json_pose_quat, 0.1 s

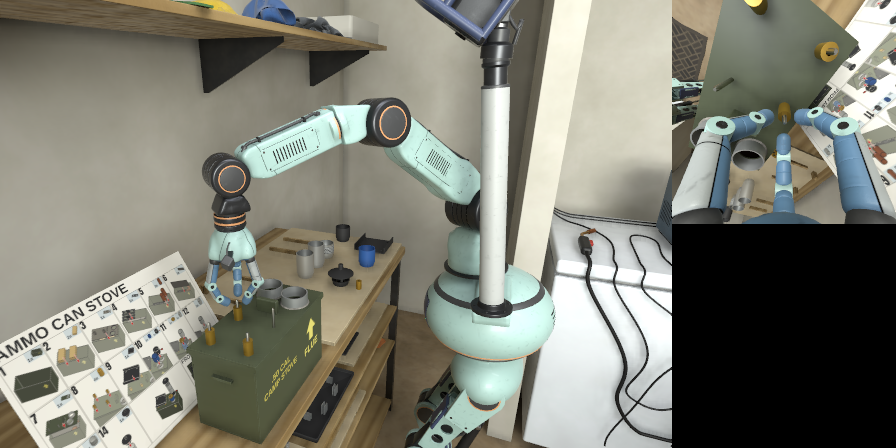R 402 480 235, 1 -1 -100, 100 0 1, 28, tips 0 -22 146, 19 11 146, -19 11 146. Base. Camera -66 1107 659, 35 -87 -34, -93 -37 0
{"arm": {"position": [0.402, 0.480, 0.235], "rotation": [0.005, 0.706, 0.708, 0.000], "gripper": 0.028, "thumb": [0.000, -0.022, 0.146], "index": [0.019, 0.011, 0.146], "middle": [-0.019, 0.011, 0.146]}, "base": [0.000, 0.000, 0.000]}

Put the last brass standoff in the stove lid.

{"arm": {"position": [0.401, 0.478, 0.239], "gripper": 0.029, "thumb": [0.000, -0.023, 0.146], "index": [0.021, 0.012, 0.146], "middle": [-0.021, 0.012, 0.146]}}
